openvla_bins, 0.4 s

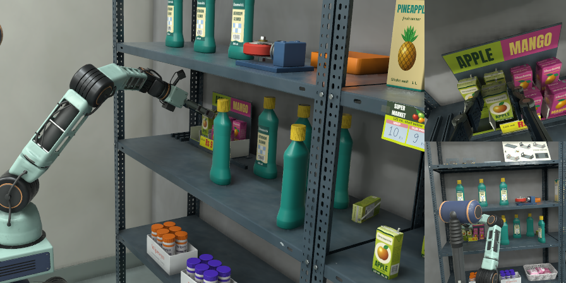R -28 -106 1955, 73 35 58, 54 22 -81, 46. Base. Camera 532, 3 -97 -25

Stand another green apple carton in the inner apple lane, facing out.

127 138 133 122 129 121 81 128 128 128
